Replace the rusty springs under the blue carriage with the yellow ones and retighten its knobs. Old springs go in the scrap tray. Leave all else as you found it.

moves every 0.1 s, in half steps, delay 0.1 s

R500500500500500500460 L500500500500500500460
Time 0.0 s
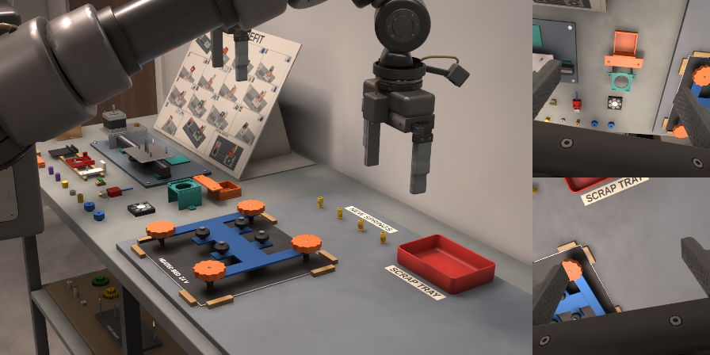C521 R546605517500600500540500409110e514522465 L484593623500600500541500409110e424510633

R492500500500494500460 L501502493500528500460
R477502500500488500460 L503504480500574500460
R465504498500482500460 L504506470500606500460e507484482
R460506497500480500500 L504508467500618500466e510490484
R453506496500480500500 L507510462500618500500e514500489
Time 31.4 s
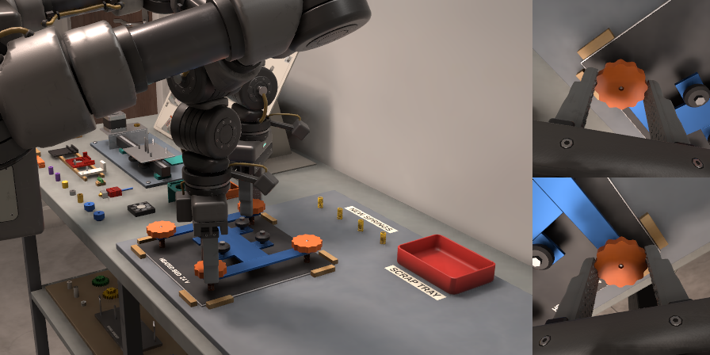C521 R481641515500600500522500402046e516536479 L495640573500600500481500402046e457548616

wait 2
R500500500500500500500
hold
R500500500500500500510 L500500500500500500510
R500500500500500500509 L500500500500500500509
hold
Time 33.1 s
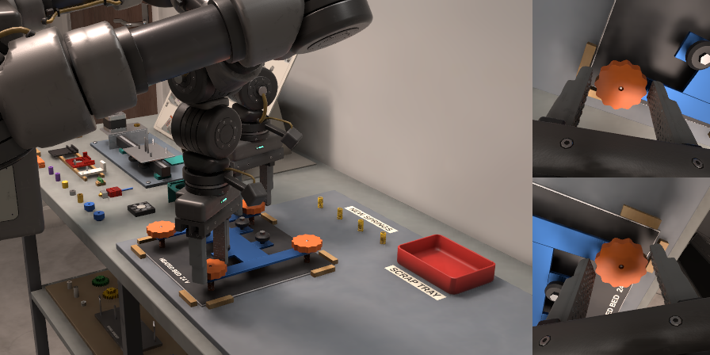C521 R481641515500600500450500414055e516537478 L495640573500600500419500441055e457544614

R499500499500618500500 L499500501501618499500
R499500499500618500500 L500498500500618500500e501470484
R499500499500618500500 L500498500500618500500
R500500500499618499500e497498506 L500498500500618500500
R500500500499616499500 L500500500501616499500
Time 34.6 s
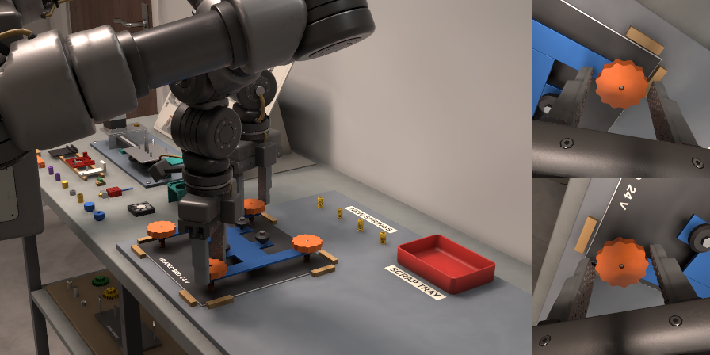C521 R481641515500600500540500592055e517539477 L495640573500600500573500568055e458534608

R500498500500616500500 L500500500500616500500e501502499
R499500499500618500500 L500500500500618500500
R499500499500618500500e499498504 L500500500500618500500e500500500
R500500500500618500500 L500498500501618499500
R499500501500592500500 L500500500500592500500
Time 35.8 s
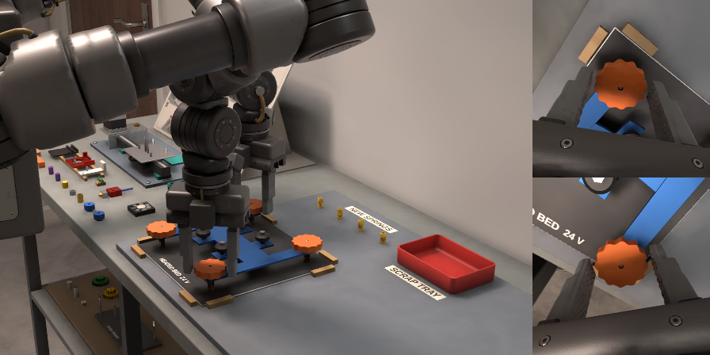C521 R481641515500600500599500483055e517540478 L495640573500600500584500445055e458533607

hold
L500502500
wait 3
R500500500500500500483 L499498499500500500483
hold
hold
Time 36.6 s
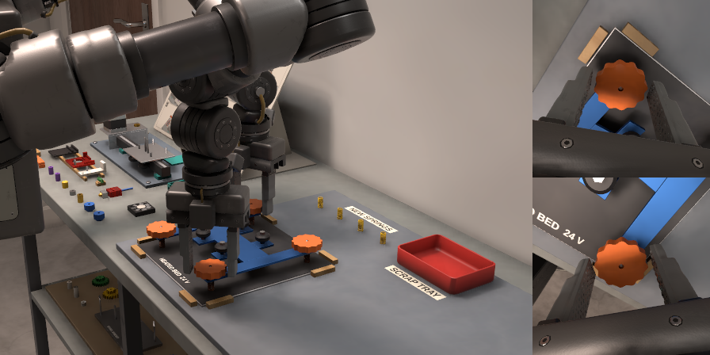C521 R481641515500600500599500483051e517540478 L495641573500600500584500445055e458533607

L500500500
R500500500500494500500 L500500500500494500500
R500500500500458500500 L500500500500454500500
R500500500500418500500e499494501 L500500500500412500500
R500500500500394500500 L500500500500386500500
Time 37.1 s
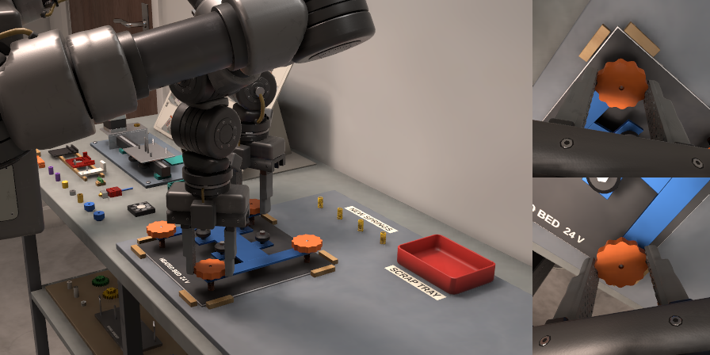C521 R481641515500600500600500493046e517540478 L495640573500600500589500454046e458533608

R500500500500390500500 L500500500500382500500
R499500499500388500500 L499500501500380500500
R499500499500388500500e499494501 L499500501500380500500
R499500499500388500500 L499500501500378500500
R499500499500390500500 L499500501500378500500
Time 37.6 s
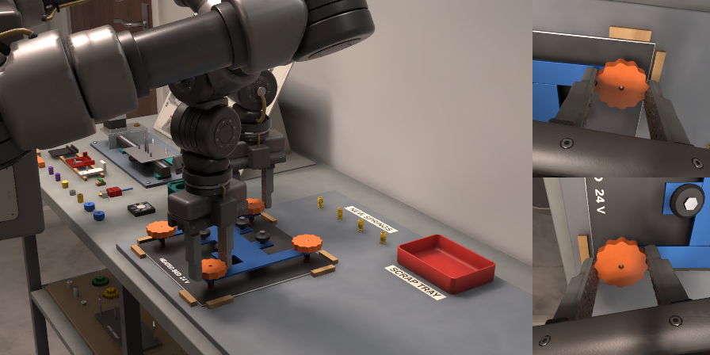C521 R481641515500600500565500576046e517539478 L495640573500600500586500551046e458540612

R499500499500390500500 L499500501500380500500
R499500499500390500500e500496500 L499500501500382500500e497520511
R499500499500388500500 L499500501499380499500
R499500499500388500500 L499500501499380499500
R499500499500388500500e500496500 L499500499500380500500e499506501
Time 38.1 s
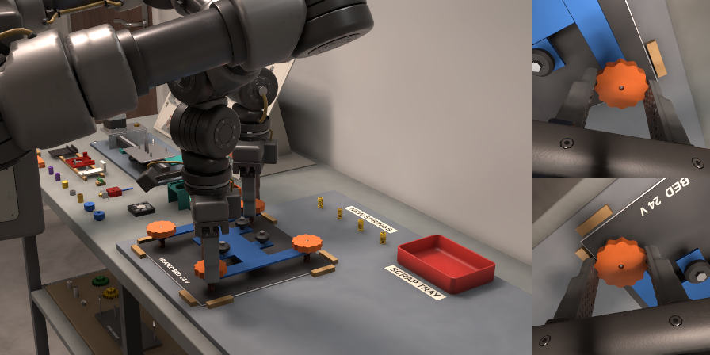C521 R481641515500600500475500597046e516538478 L495640573500600500500500600046e457546615

R499500499500388500500 L499500499499380501500e500500500
R499500499500388500500 L499500499497378500500e500502500
R499500499500388500500 L499500499499378499500e499498501
R499500499500388500500 L499500499499378499500
R499500499500388500500 L499500499499380499500e499496501
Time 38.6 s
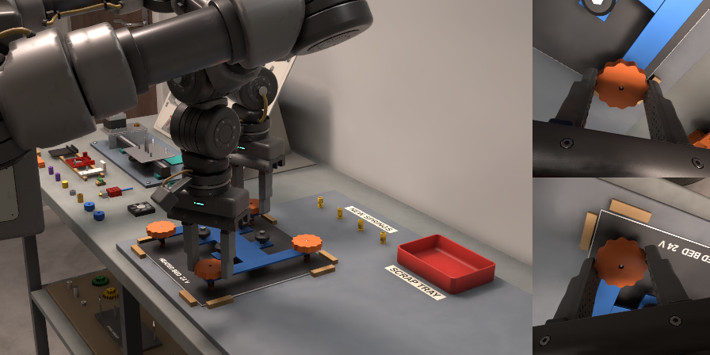C521 R481640515500600500406500535046e516537478 L495640574500600501414500551046e457547615

R499500499500388500500 L499500499499380499500
R499500499500388500500 L500500497499380499500e499504504
R499500499500390500500 L501500499499380499500e499498501
R500500500500388500500e497492503 L501500499499380499500
R500500500500390500500 L501500499499380499500e497492503
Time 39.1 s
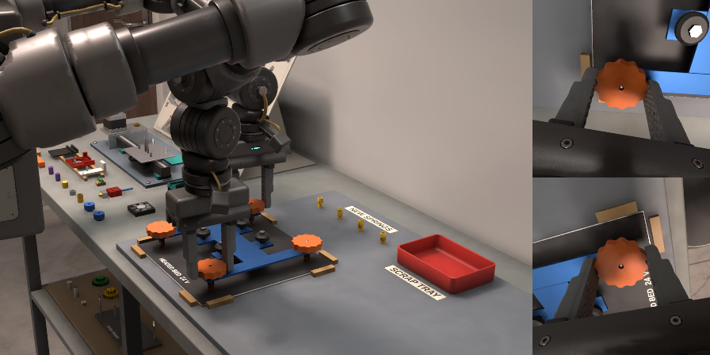C521 R481640515500600500417500443046e516537478 L494640574500600501412500452046e457547615

R500500500500388500500 L501500499499380499500
R500500500500390500500 L500500500499380499500e499508504
R500498500500396500500 L500500500500388500500
R500496500500432500500 L500498500500426500500
R500494500 L500496500
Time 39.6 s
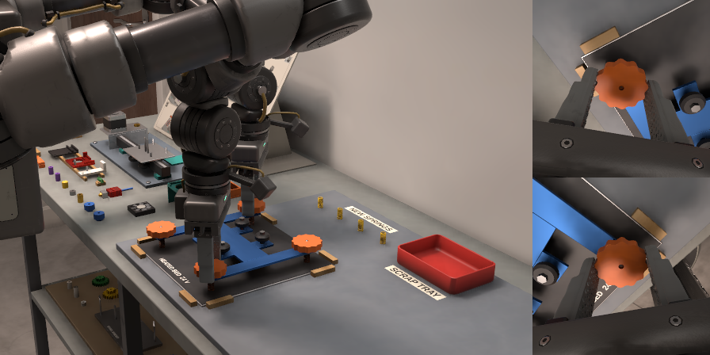C521 R481640515500600500497500400046e516536478 L494640573500600500494500400046e457548616

R500496500500494500500 L500494500
L500496500500500500500
hold
hold
R500494500 L500496500e500490497
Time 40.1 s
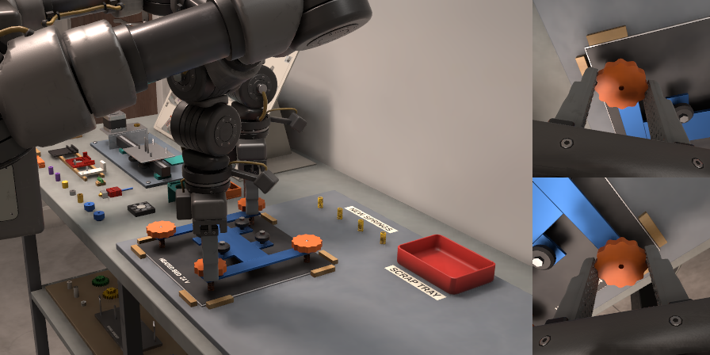C521 R481640515500600500510500401046e516536478 L495640573500600500509500400046e457549616

R500490500 L500490500e500480494
R499482499 L500482500e497474497
R500478497500508500500 L501478499500506500500e497468494
R506476489500544500500 L506478492500542500500e503466483
R513478479500582500500 L511480480500582500500
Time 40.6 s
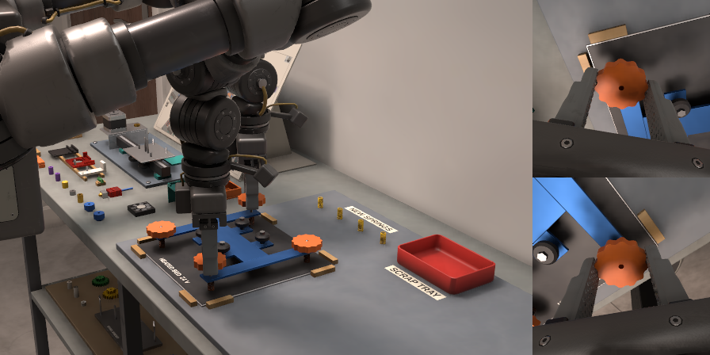C521 R481637515500600500509500400046e515533477 L495637574500600500507500400046e457544615

R519486468500604500500e506484460 L517484475500606500500
R523492463500610500500e507488456 L520490469500612500500
R526496458500610500500e509494452 L523494466501612499500
R527498456500612500500e510498445 L524498465501612499500e519488456
R529500452500612500500e510500442 L526500463500612500500e517492452
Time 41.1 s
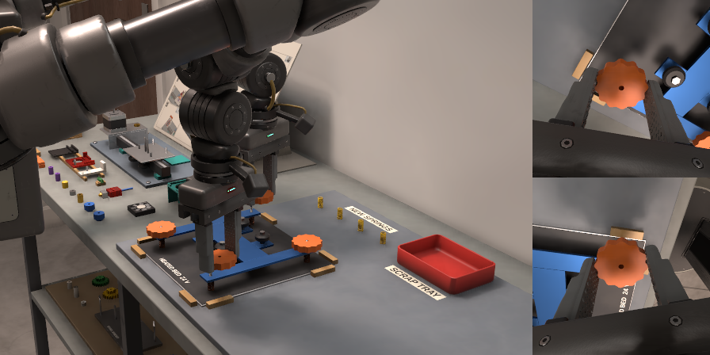C521 R485633507500600500433500426046e517530467 L499634567500600500431500428046e459537607

R529504452500612500500e509504441 L526506461500612500500e517492449
R527512453500610500500e509510446 L524512462501612499500e516488448
R524520459500610500500e509518455 L520518469501610499500e514492452
R517526469500612500500e509522469 L516520476500612500500e512494458
R510530482500610500500e509526486 L511524486500612500500e507496465
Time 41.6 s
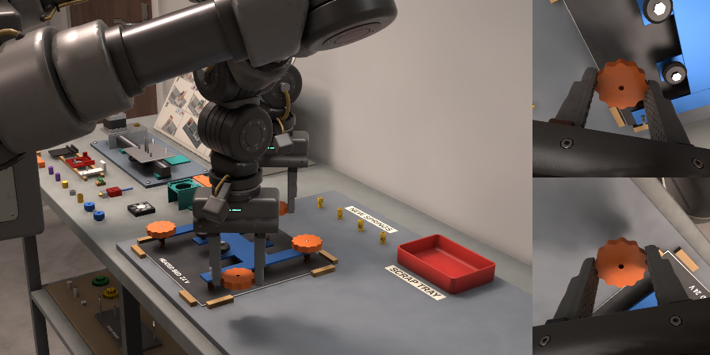C521 R492635496500600501401500513046e519532453 L505636558500600501401500516046e464535594

R506532492499612499500e509528497 L506528492499614499500e509506480
R504534496500604500500e507530504 L503530497499606499500e507520493
R501534499500568500500 L501532499500568500500e507526499
R500534500 L500532500500528500500e507528499
R500526500500506500500 L500526500e506526503
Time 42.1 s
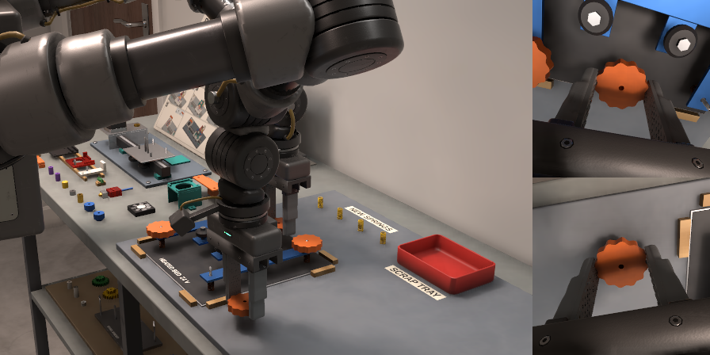C521 R494644493500600500445500583046e521538452 L506643556500600500447500585046e466538589

R499518499 L500518500e504522504
R500508500 L500508500e501512504
L497504500500500500500e501508501
R500500500
hold
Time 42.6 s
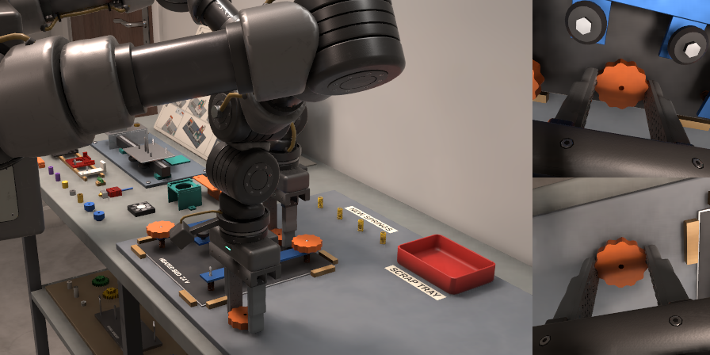C521 R494648493500600500447500585046e522542453 L507647556500600500449500586046e467542590

hold
R500500500500500500512 L500500500500500500512
hold
hold
hold
hold
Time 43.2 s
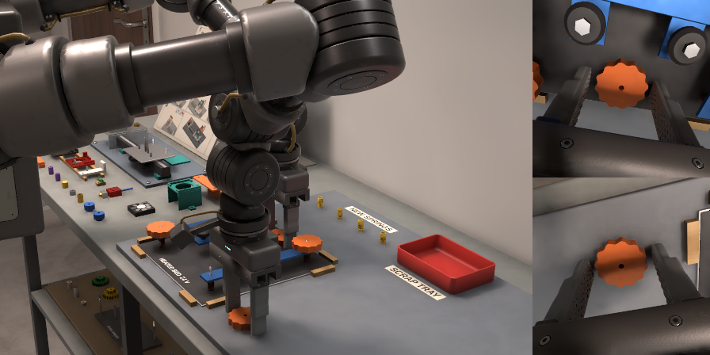C521 R494648493500600500447500585058e522542452 L506647556500600500449500586058e467542590

hold
R499498501500514500500 L500496500
R499492501500540500500 L500494500
R500486500500560500500 L500488500
R499478499500570500500 L500482500
R500470500500570500500e493468496 L500476500
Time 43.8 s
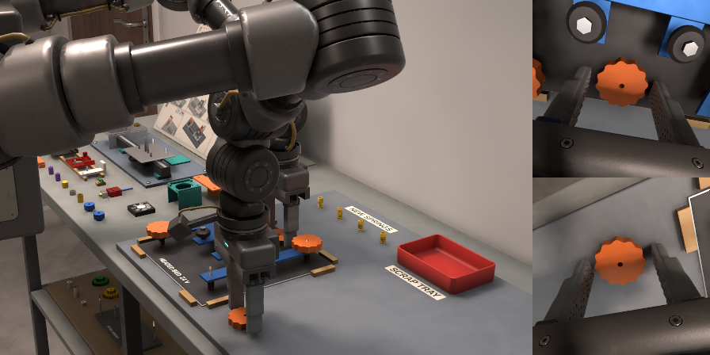C521 R494647493500600500468500595058e522541452 L506646556500600500449500586058e466542590

R503458503500570500500 L499470499
R506454509499570501500 L494462500500524500500
R513456516500568500500 L487456501500564500500
R524464527500568500500 L475462503500594500500
R535474536500568500500 L460472505500606500500
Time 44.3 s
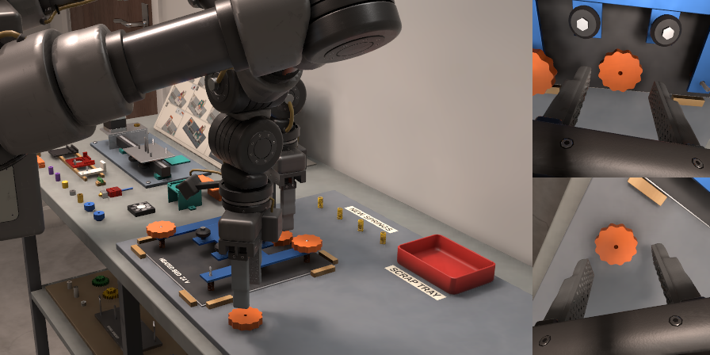C521 R495637495500600500527500596058e520533451 L506638556500600500466500594058e464534590

R541486544500570500500e494488523 L448484510500608500500e480462523
R544494550500570500500 L439492512500608500500e480468525
R541498555500570500500 L433496512500608500500e481476530
R536500557500570500500 L432498511500608500500e481484532
R532500555500568500500 L432500505500608500500
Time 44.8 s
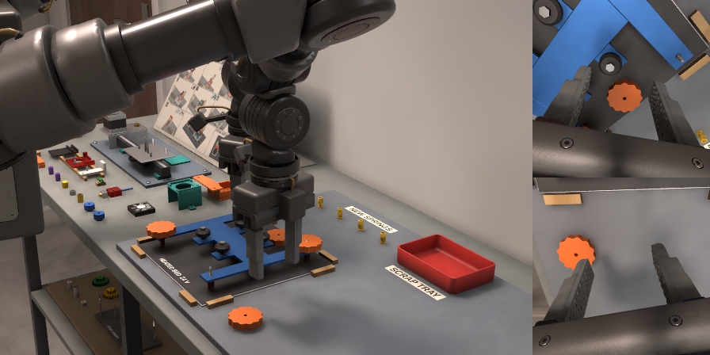C521 R504633504500600500573500568058e519530456 L494634558500600500547500588058e460525595

R528500560500568500500 L431500501500610500500
R525498562501570499500 L431500495500610500500
R521500564500570500500 L432500488501608501500
R518500564500568500500 L434500481501608501500e497480483
R517500562500568500500 L436500476500608500500e499480476
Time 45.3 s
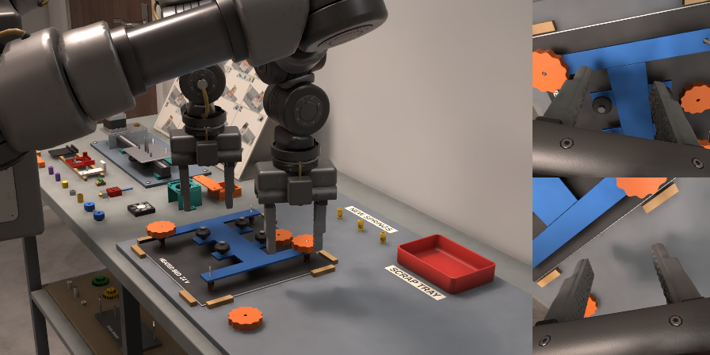C521 R512633521500600500600500509058e518534467 L476634558501600500600499505058e456520598

R517502559501570499500 L441502474500608500500e502484473
R514504551500570497500 L446504477500606500500e504492476
R512510544500568500500 L456508481500608500500e507500479
R510518535500568500500 L465516484500610500500e511510480
R508524523500556500500 L476526487501586501500
